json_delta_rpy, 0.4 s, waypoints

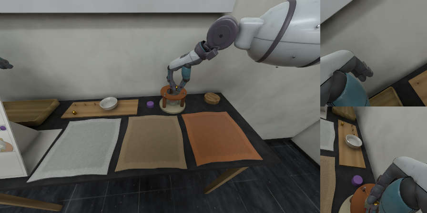R 691 -125 142, 1 0 -100, 57 82 1, 3, tips 22 47 153, 29 69 154, 5 72 154. L 659 557 259, 0 0 -100, -100 0 0, 119, tips 21 13 152, 30 -130 154, 6 -130 154. Base. Head -5 42. Camera 261 -7 414, 74 -6 -67, -9 -100 0

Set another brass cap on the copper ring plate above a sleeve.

{"right": {"position": {"x": 2.2, "y": -42.1, "z": -6.5}, "rotation": {"roll": -0.2, "pitch": 0.1, "yaw": 0.0}, "grip": 0.00, "thumb": {"thumb_x": -1.0, "thumb_y": 9.0, "thumb_z": -3.0}, "index": {"index_x": -0.2, "index_y": -4.8, "index_z": -1.5}, "middle": {"middle_x": 0.6, "middle_y": -5.5, "middle_z": -2.5}}, "left": {"rotation": {"roll": 0.1, "pitch": 0.0, "yaw": 0.0}}}
